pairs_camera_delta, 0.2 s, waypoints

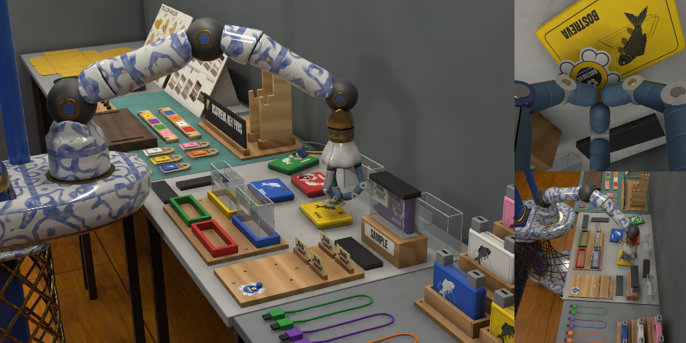R 196 65 1859, 3 94 35, 66 -28 70, 6, tips 0 -11 133, 9 5 133, -10 5 133. Base. Camera 780, -4 -93 -35

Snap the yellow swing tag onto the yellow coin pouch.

position x=+1 y=+5 z=+2 rotation rx=+0.1 ry=+0.6 rz=-0.3 grip=-6 thumb thumb_x=+0 thumb_y=+6 thumb_z=-4 index index_x=-10 index_y=-5 index_z=-7 middle middle_x=+10 middle_y=-5 middle_z=-7 | base forward=+0 left=+0 turn_left=+0.0
